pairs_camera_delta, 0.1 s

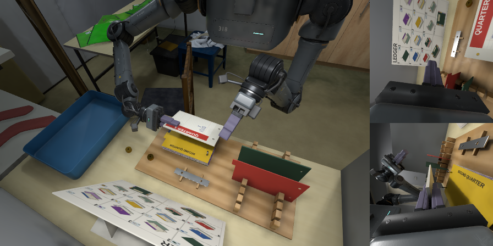R -36 10 733, 90 33 -28, -14 83 54, 10. L 116 33 540, -49 85 19, 35 -1 94, 0. Base. Camera 704, -7 -63 -77

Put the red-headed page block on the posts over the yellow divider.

R: position x=-8 y=+15 z=+8 rotation rx=+8.1 ry=+2.9 rz=-2.5 grip=-10 | L: position x=+0 y=+0 z=+0 grip=+1
